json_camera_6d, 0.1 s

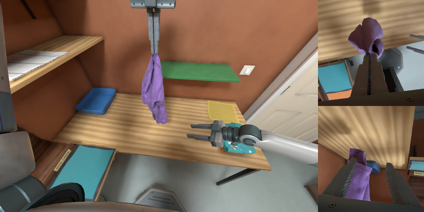R 188 146 618, -72 9 69, -48 65 -59, 60. L -16 -219 410, 0 70 72, 98 14 -13, 2. Base. Head 9 46. Camera 777, 0 -69 -72
{"right": {"position": [0.188, 0.146, 0.618], "rotation": [0.501, 0.754, 0.424, -0.477, 0.650, -0.592], "gripper": 0.060}, "left": {"position": [-0.016, -0.219, 0.410], "rotation": [0.191, -0.704, 0.684, 0.982, 0.137, -0.133], "gripper": 0.002}, "base": [0.000, 0.000, 0.000], "head": [0.151, 0.800]}

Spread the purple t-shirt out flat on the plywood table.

{"right": {"position": [0.178, 0.152, 0.622], "rotation": [0.432, 0.774, 0.463, -0.509, 0.633, -0.583], "gripper": 0.060}, "left": {"position": [-0.015, -0.221, 0.407], "rotation": [0.052, -0.721, 0.691, 0.999, 0.038, -0.035], "gripper": 0.000}, "base": [0.000, 0.000, 0.000], "head": [0.152, 0.800]}
